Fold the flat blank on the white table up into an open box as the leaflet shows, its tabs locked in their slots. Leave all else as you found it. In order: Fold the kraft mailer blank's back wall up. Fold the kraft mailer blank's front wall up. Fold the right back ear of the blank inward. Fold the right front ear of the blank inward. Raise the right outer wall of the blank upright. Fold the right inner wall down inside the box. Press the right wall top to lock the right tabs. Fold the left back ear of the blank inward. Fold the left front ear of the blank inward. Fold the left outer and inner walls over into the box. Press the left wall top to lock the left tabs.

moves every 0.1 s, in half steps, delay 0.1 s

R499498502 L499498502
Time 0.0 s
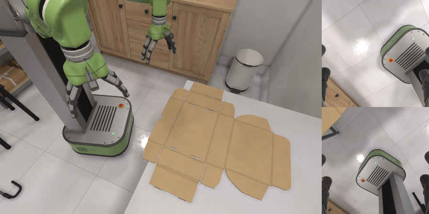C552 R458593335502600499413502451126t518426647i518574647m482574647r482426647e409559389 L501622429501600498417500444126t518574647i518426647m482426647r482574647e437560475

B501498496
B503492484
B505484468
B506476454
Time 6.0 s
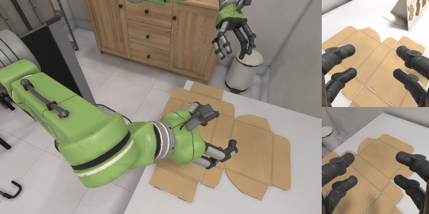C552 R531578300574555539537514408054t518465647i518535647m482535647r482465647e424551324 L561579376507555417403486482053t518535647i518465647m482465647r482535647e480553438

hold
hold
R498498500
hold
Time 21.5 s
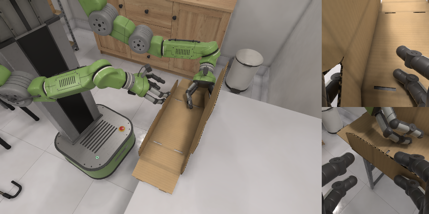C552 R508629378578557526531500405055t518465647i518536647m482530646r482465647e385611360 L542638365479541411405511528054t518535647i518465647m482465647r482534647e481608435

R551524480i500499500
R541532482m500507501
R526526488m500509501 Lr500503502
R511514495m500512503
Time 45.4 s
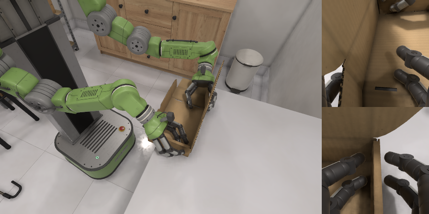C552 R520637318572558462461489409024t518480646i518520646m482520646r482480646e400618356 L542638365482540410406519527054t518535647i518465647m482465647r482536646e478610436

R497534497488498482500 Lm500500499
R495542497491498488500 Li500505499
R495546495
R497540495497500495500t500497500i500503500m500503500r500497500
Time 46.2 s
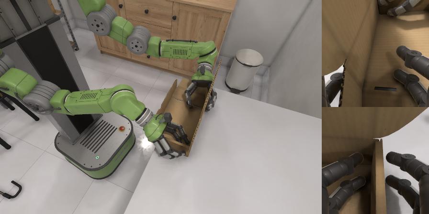C552 R520637318574556462460490409030t518477646i518523646m482522646r482477647e400618356 L542638365482539410406519527053t518535647i518466646m482465646r482535646e478610436

R503486497508500500500
R504486499509500502500 Lr500510502
R504494501 Li500503500m500501500
hold
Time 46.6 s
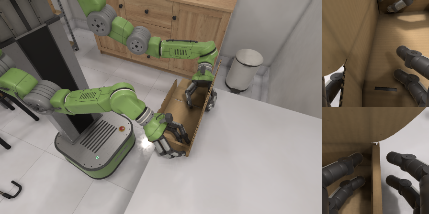C552 R520635318573559465460495408030t518477646i518523646m482523646r482477647e402617355 L542638365482540410406519527053t518535647i518466646m482464647r482535646e478610436

Li500502500
Lm500501500
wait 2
R504506499
R503508497
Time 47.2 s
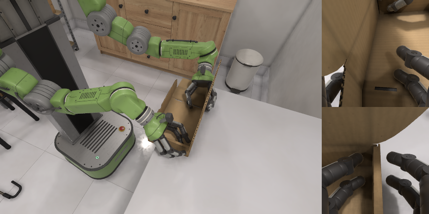C552 R520635319573559465460495408030t518477646i518523646m482523646r482477647e401617356 L542638365482540410406519527053t518535647i518466647m482465647r482535646e478610436

hold
Lm500501499
R502502500 Li500501499
Rt500499500i500502500m500502500r500499500 Li500501500
R499482502502500500500t500495500i500505500m500505500r500495500
R491454504504500499500 Lm500499500
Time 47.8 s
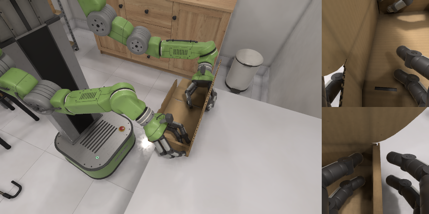C552 R520635319573559465460495408031t518476646i518524646m482523646r482476647e401616356 L542638365482540410406519527053t518535647i518465646m482466646r482535646e478610436

R487438505506500499500t500497500
R485436506508500498500
R500456525506494501500 Lm500499501
R520486551503488505500
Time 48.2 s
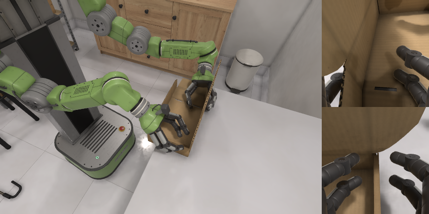C552 R516621320574559468461500408039t518472646i518528646m482528646r482472647e401613356 L542638365482540410406519527054t518535647i518465647m482465646r482535646e478610436

R534502566502484510500
R535506568504482509500
R529526553504486507500 Lr500511502
R521556528
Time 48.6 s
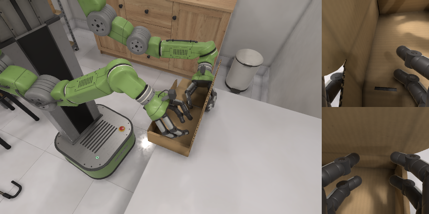C552 R522622335574564478472500404039t518472646i518528646m482528646r482472647e406611357 L542638365482540410406519527054t518535647i518465647m482464647r482535646e478610436

R517576510
R516578506
R514562505
R506542501 Lm500501500
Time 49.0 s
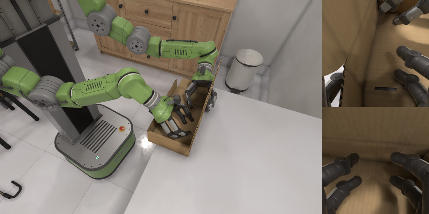C552 R526636338573565479473500404039t518472646i518528646m482528646r482472647e406615358 L542638365482540410406519527054t518535647i518465647m482464647r482535646e478610436

R502534500 L497526497505502503500
R501536498 L501510496508502508500
R500540498 L502504493508502508500
Rr500500501 Li500500499m500500499
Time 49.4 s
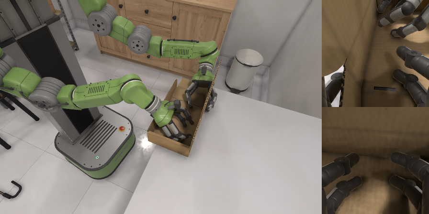C552 R526639338575563479473500404039t518472646i518528646m482528645r482472645e405616358 L542638365479542412405513529053t518535647i518466647m482465647r482538648e480608435

Rm500499502 L501504498i500499500
Rr500500502 Lr500503500
Lr500501499
Rm500499502 L510498506r500499499
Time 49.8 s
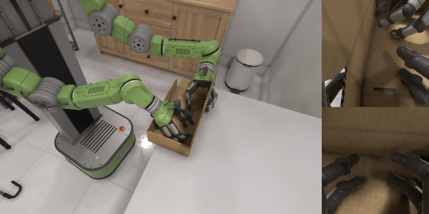C552 R526639338575563479473500404039t518472646i518528646m482528645r482472646e405616358 L542637365478542412405513530053t518535647i518465646m482465646r482542648e480607435

Rm500499502r500499502 L519490518r500498499
L526490531507494502500r500495499
Rm500499503 L526500539517486504500r500494499
Rr500499502 L523506546524482507500
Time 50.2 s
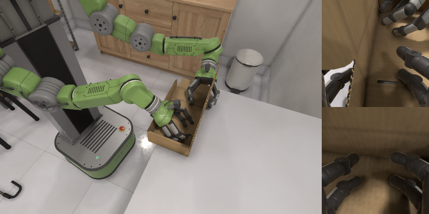C552 R526639338575563479473500404039t518472646i518528646m482528646r482473646e405616358 L545636370481545413404511527054t518535647i518465647m482465646r482539647e482606437

L523506546524480507500m500500501
Rm500499502 L523508546524480507500
R501542498 L523508544524482507500
L505506536520488506500
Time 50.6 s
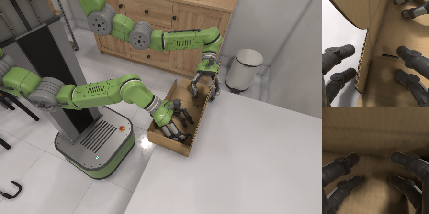C552 R526639338575563479472500404039t518472646i518528646m482528647r482473647e405616358 L551637382491561421401502512054t518535647i518465647m482465647r482536647e480605439

L477504524
Rr500498501 L457504517
L451502512
L449502502500506500500
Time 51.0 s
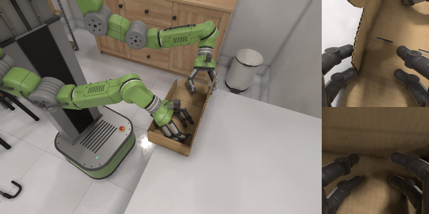C552 R526639338575563479473500404039t518472646i518528646m482528647r482473647e405616358 L544637387493564424400500510055t518535647i518464647m482465647r482536647e472608441

L442504491500514502500
Rm500499501 L444504474500524502500
L454504462499530502500t500502500m500499500r500501500e499500486
L477492489499516502500t500507500i500496500m500493500r500507500e499498496
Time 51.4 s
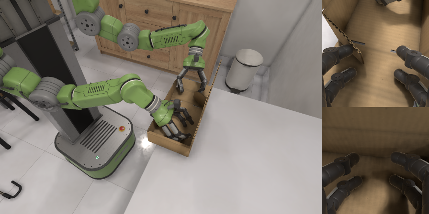C552 R526639338575563479472500404039t518472646i518528646m482528647r482473647e405616358 L532637384484565425402501522056t518535647i518463647m482465647r482536647e467609440

L501478539500492502500t500511500i500489500m500489500r500513500e489498515
Re496510499 L517466572500478500500i500487500r500514500
L519468580500476502500i500491499r500512499
L511480571500484502500t500502500i500498500r500509499
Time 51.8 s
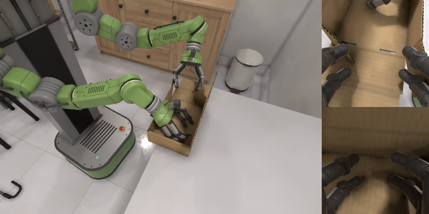C552 R526639338575563479473500404039t518472646i518528646m482528647r482473646e405616358 L532631395490564424401500513077t518546647i518452647m482455647r482548647e464608444

Rr500497501 L500496562i500501500
L493506557i500502500r500503500
L491508556r500496501
L483528514500500502500r500494501
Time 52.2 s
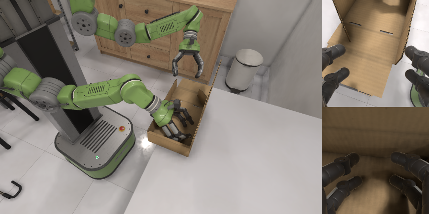C552 R526639338575563479473500404039t518472646i518528646m482528646r482472646e405616358 L531630407493564424401501510077t518546647i518453647m482454647r482553646e461607448

L475550457
Rr500497502 L491546436
L520522456
L530506478
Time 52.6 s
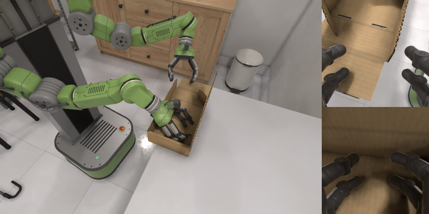C552 R526639338575563479472500404039t518472646i518528646m482528646r482472646e405616358 L528637401492564424401500510077t518546647i518453646m482454647r482547647e459611446

hold
hold
Rr500497502
L503502497
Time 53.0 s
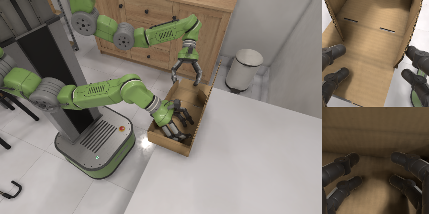C552 R526639338575563479473500404039t518472646i518528646m482528646r482473646e405616358 L530638400492564424401500510077t518547647i518453646m482454647r482547647e460611445

hold
hold
L507506496
L509508496
Rr500496502
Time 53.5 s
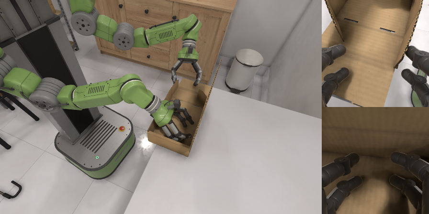C552 R526639338575563479473500404039t518472646i518528646m482528646r482473646e405616358 L531638399492564424401500510077t518547647i518453646m482454647r482547647e461611445

hold
hold
L522502489t500499500
L538502479
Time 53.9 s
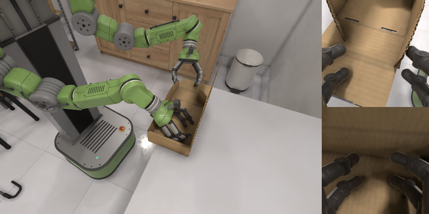C552 R526639338575563479473500404039t518472646i518528646m482528647r482473647e405616358 L533638399492564424401500510077t518547647i518453646m482454647r482547647e462611445

L543502465500508500500
L536502452500518500500
L514500447496524501500
L493500444492524502500t500498500
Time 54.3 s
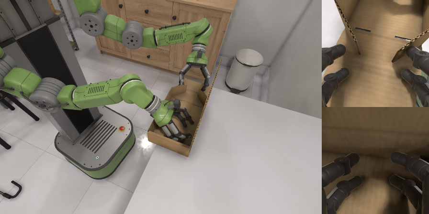C552 R526639338575563479473500404039t518472646i518528646m482528647r482473646e405616358 L538638390483563424403500522077t518547647i518453646m482454647r482547647e474606442

Rr500495502 L481500445490524502500
L479500445490522502500t500502500i500497500m500496500r500503500
L479502445492514502500t500510500i500490500m500491500r500508500
L478502444t500518500i500482500m500486500r500513500
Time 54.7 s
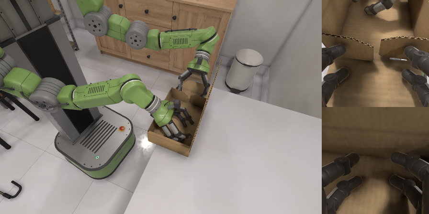C552 R526639338575563479473500404039t518472646i518528646m482528647r482473646e405616358 L533637379470557424407500537080t518547647i518451647m482451647r482550647e477605438

L478502442t500521499i500480499m500487500r500513500
L481502447t501518497i500483498m500491499
L488502466t501512497r500504499
hold
